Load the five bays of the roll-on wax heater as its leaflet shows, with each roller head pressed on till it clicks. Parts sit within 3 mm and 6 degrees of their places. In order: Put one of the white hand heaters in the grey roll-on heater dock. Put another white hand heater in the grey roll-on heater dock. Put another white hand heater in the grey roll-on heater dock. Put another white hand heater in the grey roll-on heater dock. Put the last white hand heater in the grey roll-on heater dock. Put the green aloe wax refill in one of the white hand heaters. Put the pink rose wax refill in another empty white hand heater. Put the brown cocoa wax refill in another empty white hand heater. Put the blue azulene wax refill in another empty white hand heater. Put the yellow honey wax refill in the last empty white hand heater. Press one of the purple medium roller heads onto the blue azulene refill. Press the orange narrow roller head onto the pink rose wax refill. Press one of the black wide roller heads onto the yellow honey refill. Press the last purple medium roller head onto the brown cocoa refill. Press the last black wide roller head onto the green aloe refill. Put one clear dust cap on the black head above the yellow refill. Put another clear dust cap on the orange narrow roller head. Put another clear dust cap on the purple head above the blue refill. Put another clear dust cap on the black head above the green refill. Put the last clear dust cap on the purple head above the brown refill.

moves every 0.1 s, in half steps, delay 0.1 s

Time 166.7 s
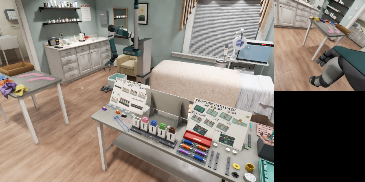C528 R393705787500597476400501504045t515517624i521577626m504577625e415566800

B478500501
B474500501
B469500501
B466500501
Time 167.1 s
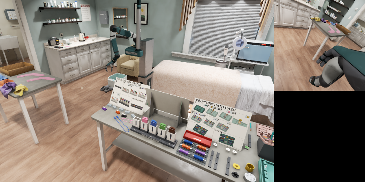C528 R402705782500597476400501504045t515517624i521577626m504577625e425566795

B462500501
B458500501
B454500500
B451500500
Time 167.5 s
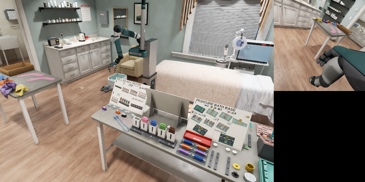C528 R416705774500597476400501504045t515517624i521577626m504577625e439566786

B448500500
B446500500
B442500500
B439500500
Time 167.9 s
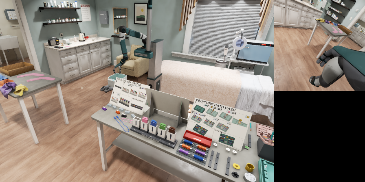C528 R435705763500597476400501504045t515517624i521577626m504577625e459566775

B436500500
B434500499
B432500499
B430500500
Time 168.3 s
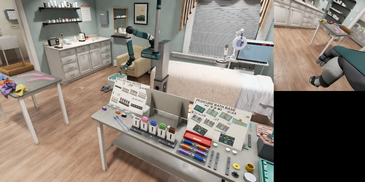C528 R458704750500597476400501504045t515517624i521577626m504577625e482566761

B428500500
B426500500
B424500499
B423500500
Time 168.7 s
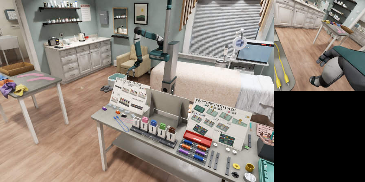C528 R484705735500597476400501504045t515517624i521577626m504577625e509566746

B423500500
B421500500
B421500499
B420500499
